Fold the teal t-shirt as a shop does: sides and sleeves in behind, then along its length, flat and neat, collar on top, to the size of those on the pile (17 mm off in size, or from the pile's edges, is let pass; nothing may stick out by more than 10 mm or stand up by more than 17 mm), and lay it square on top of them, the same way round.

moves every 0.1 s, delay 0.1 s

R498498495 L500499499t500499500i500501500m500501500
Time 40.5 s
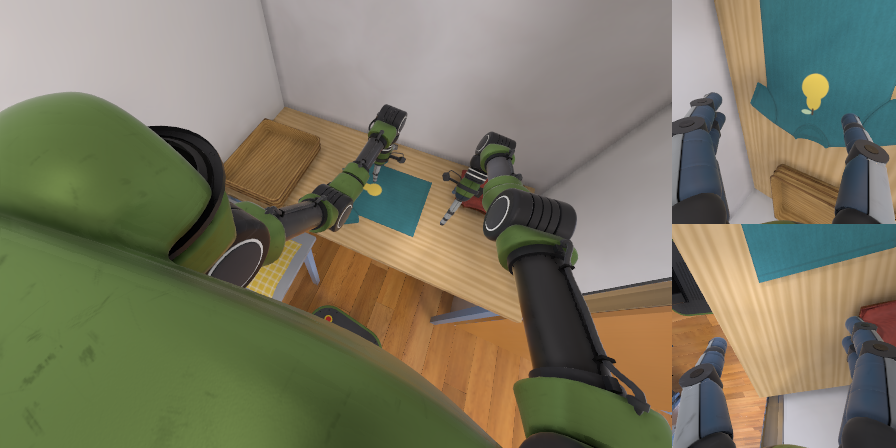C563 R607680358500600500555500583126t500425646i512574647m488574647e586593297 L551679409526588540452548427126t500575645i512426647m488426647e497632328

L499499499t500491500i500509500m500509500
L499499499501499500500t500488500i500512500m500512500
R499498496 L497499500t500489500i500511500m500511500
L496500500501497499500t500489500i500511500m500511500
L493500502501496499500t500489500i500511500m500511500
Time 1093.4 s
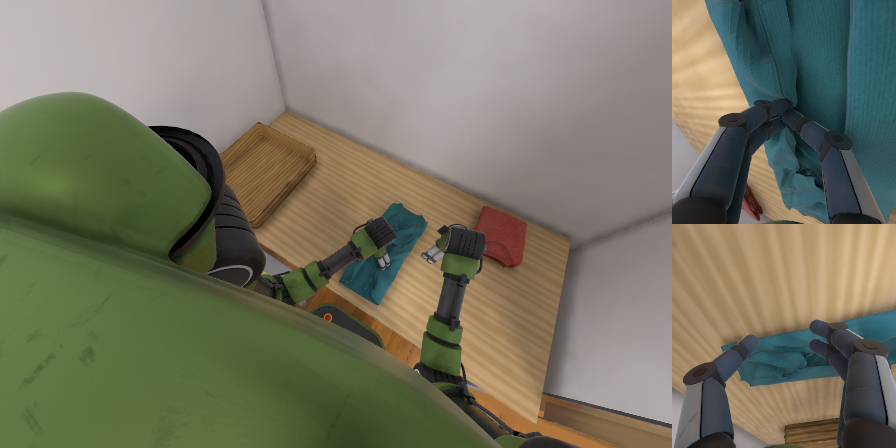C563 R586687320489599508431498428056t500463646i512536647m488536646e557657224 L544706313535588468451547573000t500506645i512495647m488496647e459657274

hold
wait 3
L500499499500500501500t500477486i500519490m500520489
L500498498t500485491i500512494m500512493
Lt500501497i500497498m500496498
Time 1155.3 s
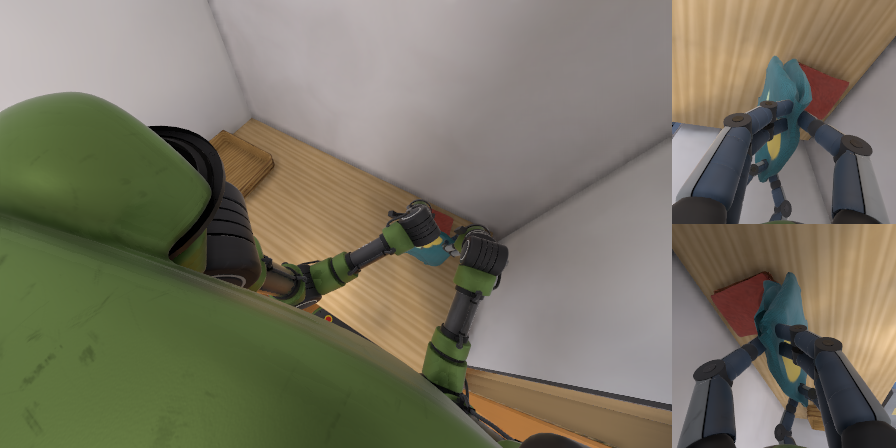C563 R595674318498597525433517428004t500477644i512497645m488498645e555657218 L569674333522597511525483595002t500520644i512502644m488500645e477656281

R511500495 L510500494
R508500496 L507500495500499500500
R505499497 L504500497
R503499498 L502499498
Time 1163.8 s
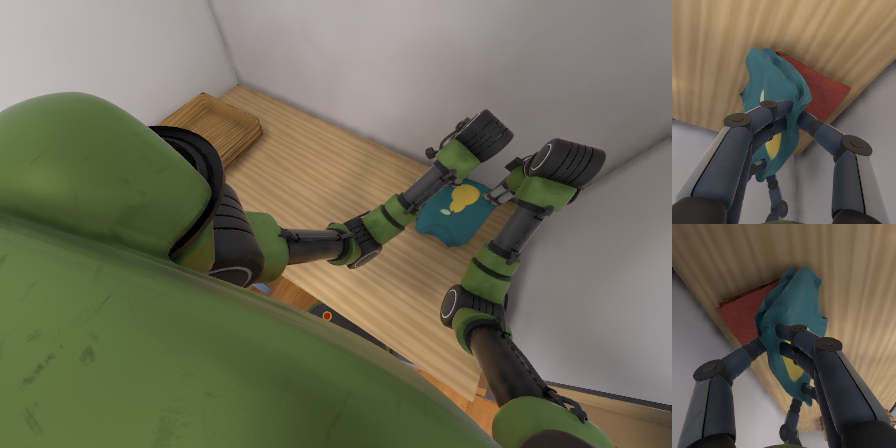C563 R611636340489599510431500428004t500477644i512498645m488498645e577640263 L584636354514599497521500598002t500520643i512502645m488500645e514635304

R509507518498501501500 L508507519498500501500
R508508518498501501500 L508508518498500501500
R508509517498500501500 L508509518497500501500
R508510517497500501500 L508510517497499501500
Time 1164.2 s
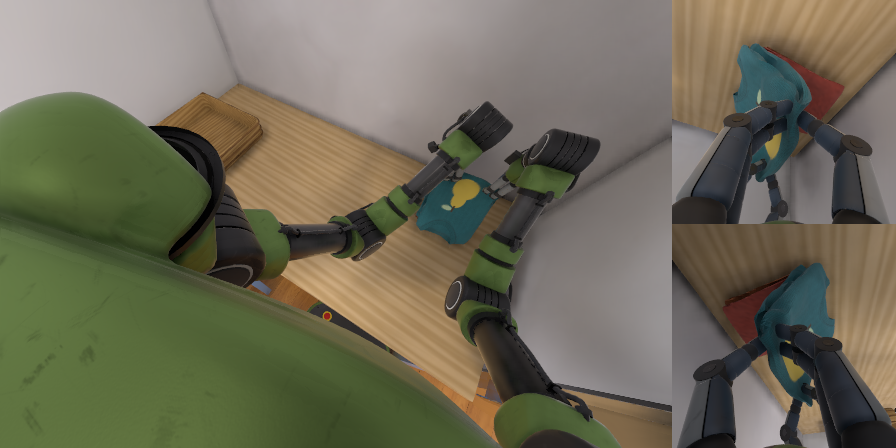C563 R614640347488599507431496428004t500477644i512498645m488498645e579635268 L588640362512599494521504598002t500520643i512502645m488500645e516631309

R508509516497500501500 L508509516497499501500
R507509514497500501500 L507509514497500501500
R506507512498500501500 L505507512498500501500
R505506509 L504506510
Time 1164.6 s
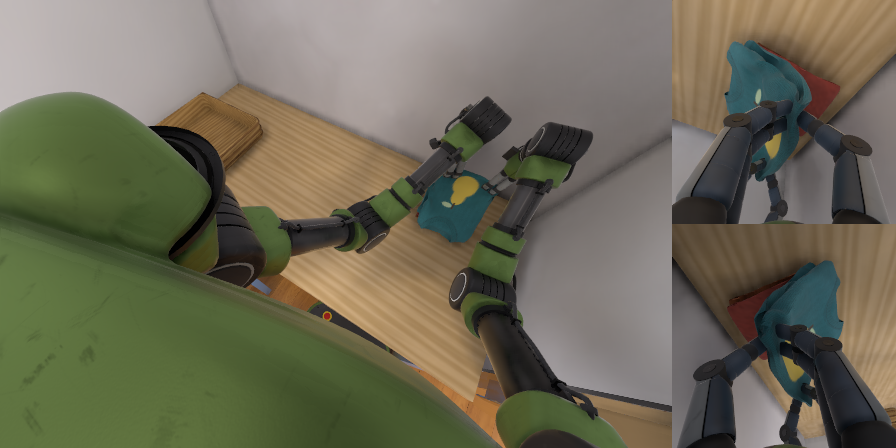C563 R617643352486599503431493428004t500477644i512498645m488498645e581633271 L591643366511599490520507598002t500520643i512502645m488500645e518629312

R503504507499500501500 L503504507499500501500
R502502505 L502502505
R501501503 L501501503
L500501502
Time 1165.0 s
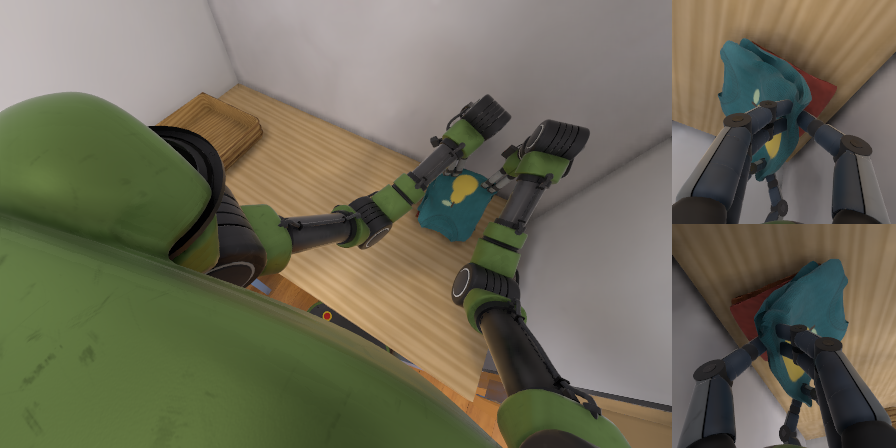C563 R618644355485599502431491428004t500477644i512498645m488498645e582631273 L592644369510599489520509598002t500520643i512502645m488500645e519626314

R500500500
hold
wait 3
L499500499
R499500500 L499501500
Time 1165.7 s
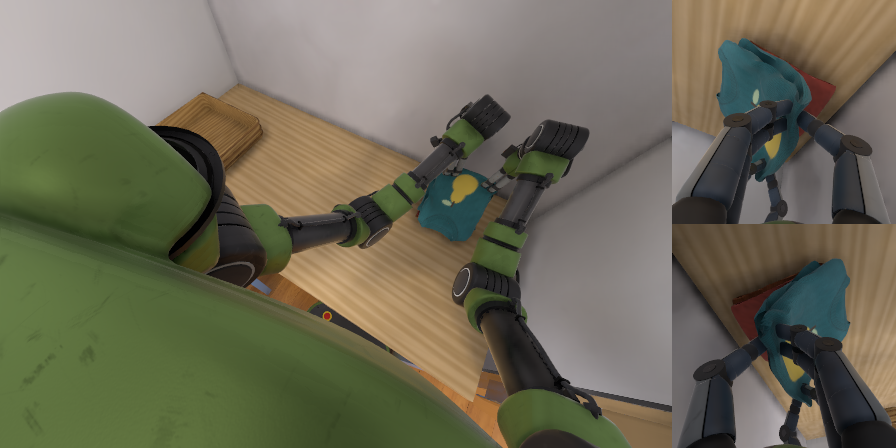C563 R619645355485599502431491428004t500477644i512498645m488499645e582630273 L592645370510599489520509598002t500520643i512502645m488500645e519626314

R500502501 L500503501499500500500
R501505503499501500500 L501505503
R502508505498501501500 L502508505498500500500
R503511506498500501500 L503511506498500501500
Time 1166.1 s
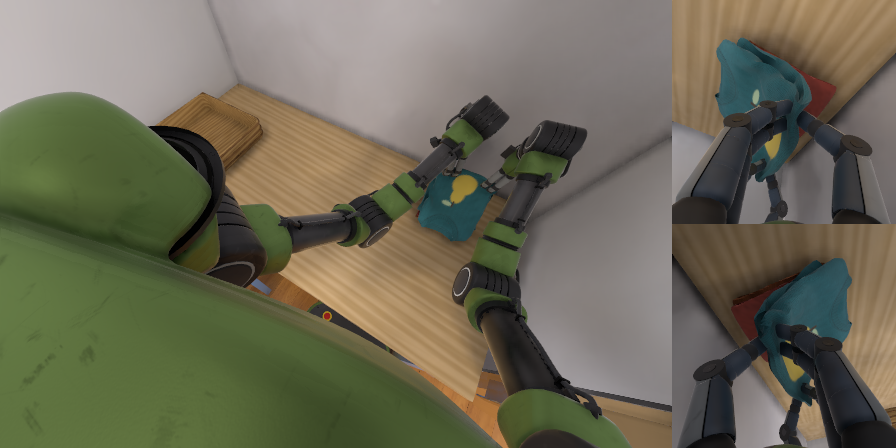C563 R619646356485599501431490428004t500477644i512498645m488499645e582630274 L593646370510599488520510597002t500520643i512502645m488500645e519626315

R503512507498500501500 L503512507498499501500
R503513506498500501500 L503513507498499501500
R503513507498500501500 L503513507498500501500
R504513507498500501500 L503514507497500501500
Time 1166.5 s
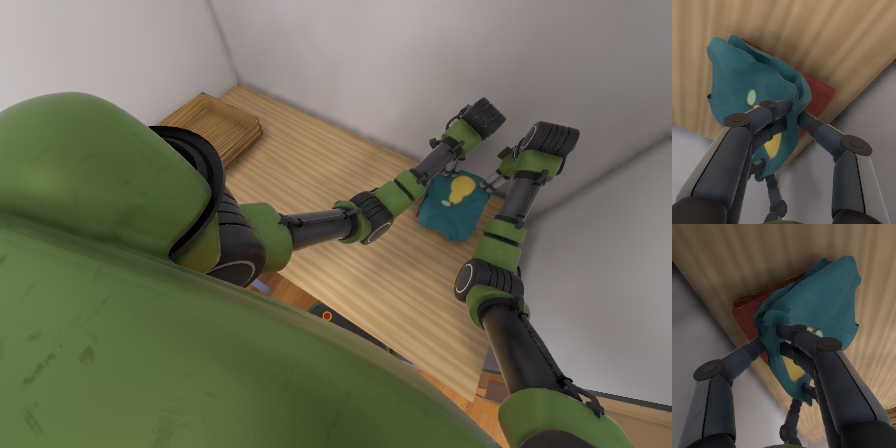C563 R620651358483599498431487429004t500477644i512498645m488499645e583628275 L594651373508599486520513597002t500520643i512502645m488500645e520624316

R504513508498500501500 L504513507
R504513508498500501500 L505513508498500500500
R504514508497500501500 L504513508498500501500
R504513508 L504514509497500501500
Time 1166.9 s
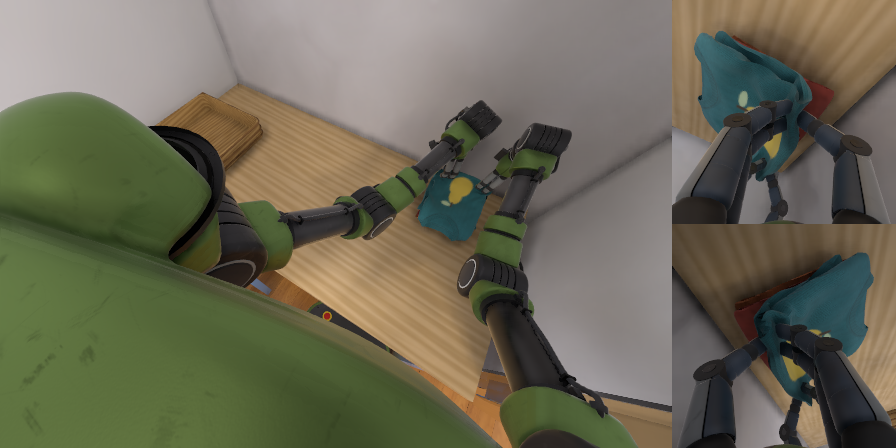C563 R622656361482598495431484429004t500477644i512498645m488499645e584626277 L596656375507598483520516597002t500520643i512501645m488500645e521622318

R504513508498500501500 L504513509497500501500
R504513508498500501500 L504513508498500501500t500481493
R505512508498500501500 L504512508498500501500
R505512508498500501500 L504513508498500501500
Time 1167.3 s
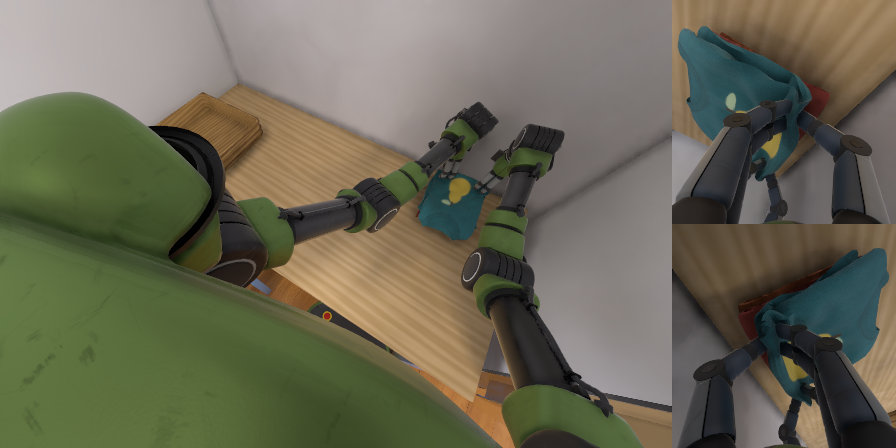C563 R624661364480598492432481429004t500477644i512498645m488499645e585623279 L598661379505598479520519596002t500520643i512501645m488499645e523618321

R505512508498501501500 L504512508498500501500
R504512508 L504512507i500514492
R503510506499500500500 L503510506
R502508504 L501508505
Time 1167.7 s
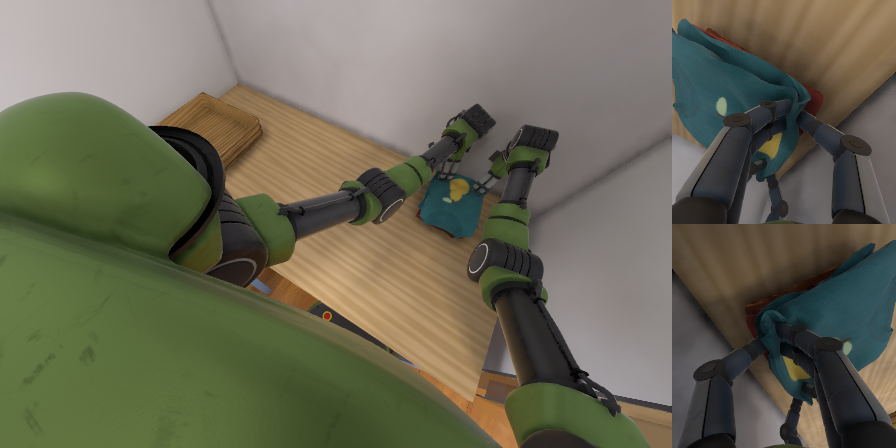C563 R626665367479597490432478430004t500477644i512498645m488499645e587618283 L599665381504597477520522596002t500519643i512501645m488499645e525612324

R501505502500500500500 L500504503
L499502501
R500501500 L499501500
hold
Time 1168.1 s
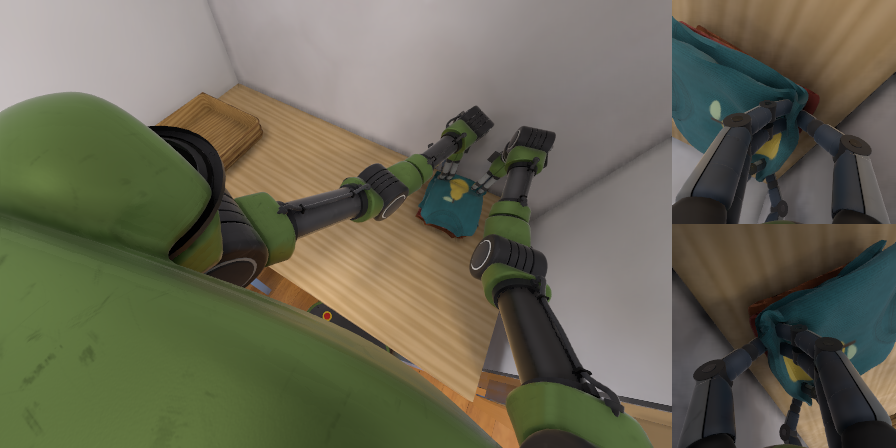C563 R626667368479597490432478430004t500477644i512498645m488499645e588616284 L600667383504597477520522596002t500519643i512501645m488499645e526610325

hold
hold
R500500500501500500500 L499499501
R501500501502499499500t500515495i500494495m500494495 L500499502501499500500t500487495i500505496m500507495
R502500501t500506500i500511500m500511500 L500498503502499499500t500497500i500489501m500491500
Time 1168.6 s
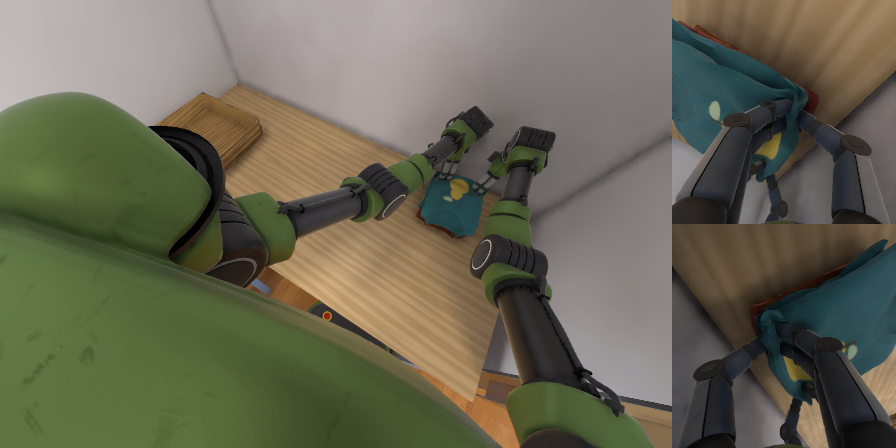C563 R627667369479597490432478430004t500477644i512498646m488499645e588615284 L600667383504597477520522596002t500519643i512501645m488499646e526610325

R502500502503499499500t500499502i500520501m500517501 L500499503t500504502i500479502m500482501
R502499502503500499500t500497502i500520501m500520501 L499499502502500499500t500506502i500479501m500480501
R501499502t500495502i500520501m500520501 L499499502502500499500t500507502i500483501m500483501
R501498501502500498500t500498500i500516500m500511500 L499498502503500498500t500503501i500492500m500492500
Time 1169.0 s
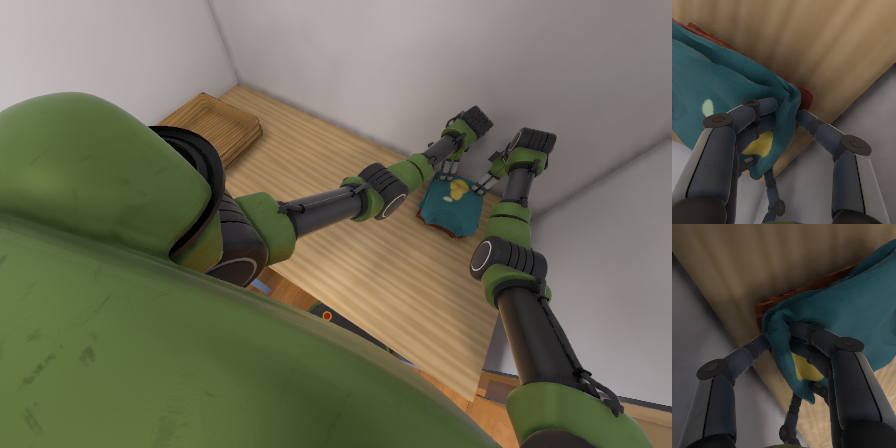C563 R628667370480598493432481429023t500477645i512517646m488517646e588616283 L600667384505598479519519596024t500523645i512482646m488481646e526610325

R501498501502500498500i500512500m500504500 L499498502m500498500
R501499501503500498500m500499500 L499499503502500499500
R502499502i500503500 L500499503502500499500
R502499502503500499500i500501500 L500499503503500499500
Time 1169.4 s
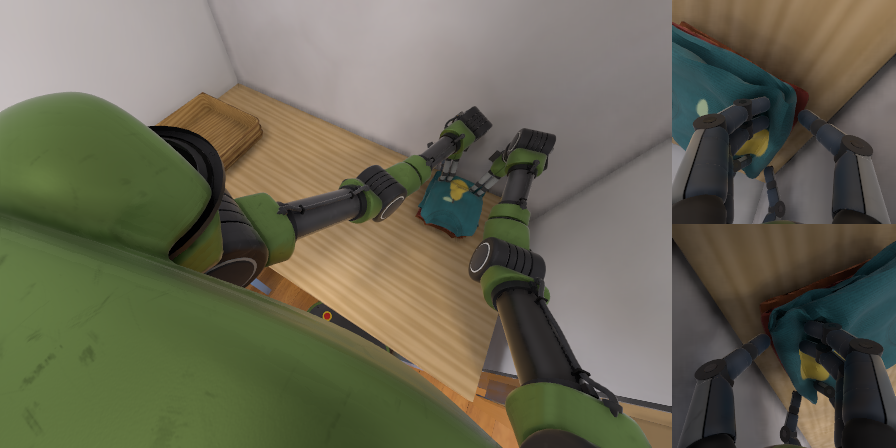C563 R628667370482598496432484429034t500476645i512530646m488524646e588617283 L601667386506598482520517597031t500525646i512477646m488477646e525611325

R502499502i500498500 L500498503503500498500
R501498502503500499500i500496500 L499498502
R501498501502500499500i500494500 L499498503502500499500
R501498501502500498500i500494500 L499499503503500499500
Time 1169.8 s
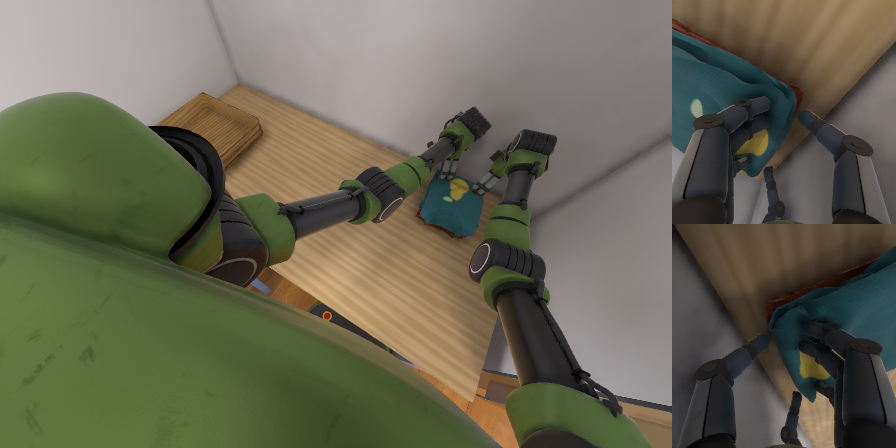C563 R629667372483599498432487428032t500476645i512528646m488523646e588617283 L601667387508598485520514597031t500525646i512477646m488477646e525612324

R502499502502500498500 L500499503503500499500
R502499502503500499500 L500498501503500498500
R502498502503500499500 L499498501
R501496501 L499496500
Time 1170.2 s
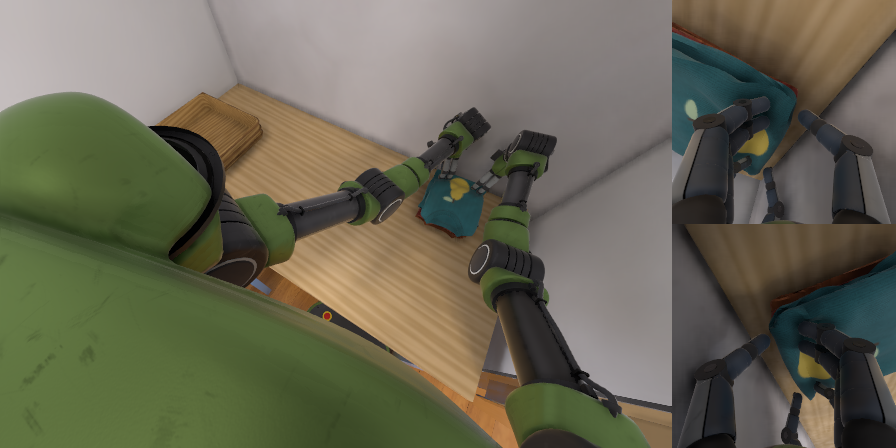C563 R630667373485599501431490428030t500476645i512523646m488523646e588618282 L601667388510599488520510597031t500525646i512477646m488477646e524613324

R500492500 L499492500501500500500
R500485500501500499500 L499485500501500499500
R500479500 L499479500502500499500
R500476497502500499500 L496476499
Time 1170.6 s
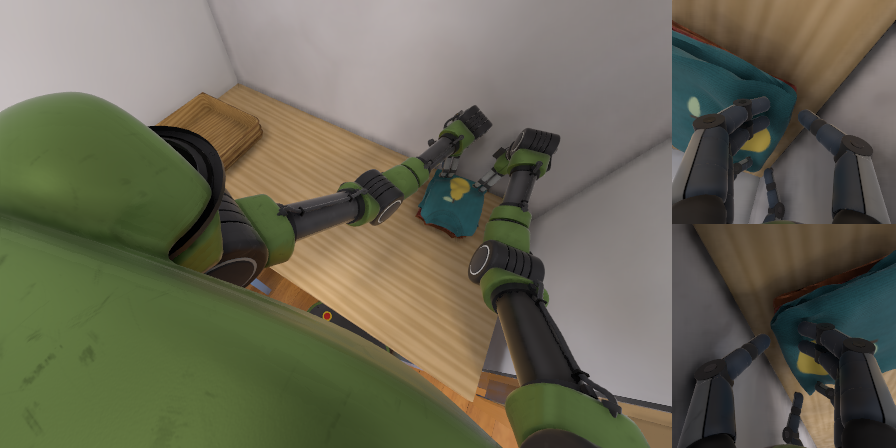C563 R631664373486599503431492428030t500476645i512523646m488523646e588618282 L601664389510599489520509598031t500525646i512477646m488477646e524614324

R500475493 L493475497
R500477487502500499500 L489477494501500499500
R500477485 L487478493502500499500
R501478483501500499500 L486479492
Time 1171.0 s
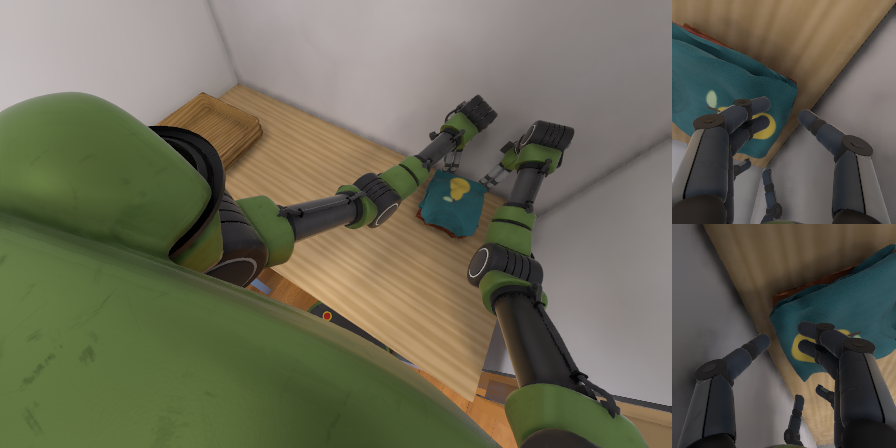C563 R631656371487599505431494428030t500476645i512523646m488523646e588620281 L599656388512599491520507598031t500525646i512477646m488477646e523616323

R501479483501500499500 L486479492502500500500
R501483487 L489483494
R500489491501500500500 L492488496
R499494495
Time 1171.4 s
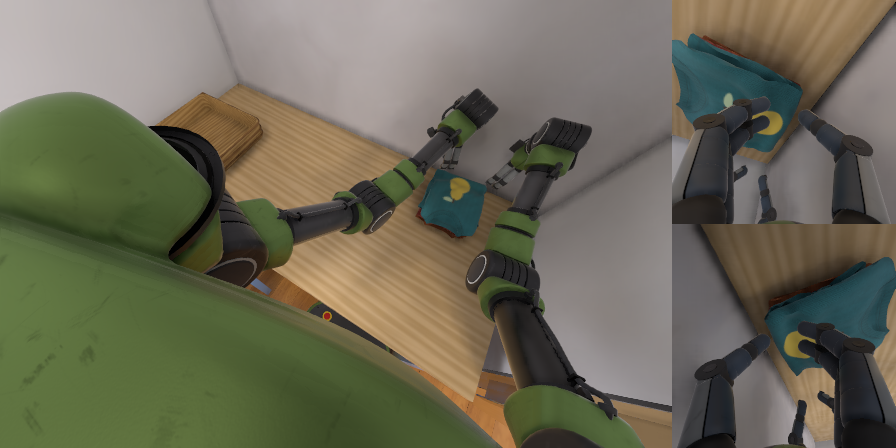C563 R632649366488599506431496428030t500476645i512523646m488523646e588623278 L595649386512599493520504598031t500525646i512477646m488477646e520620321

hold
hold
L499499499500500499500
hold
hold
